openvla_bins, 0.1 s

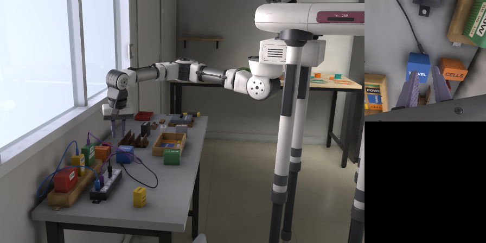R -248 48 1430, -6 89 45, -96 7 -27, 23. Base. Camera 1400, 1 -96 -27

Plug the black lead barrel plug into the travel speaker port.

130 132 130 142 123 132 53 128 128 128
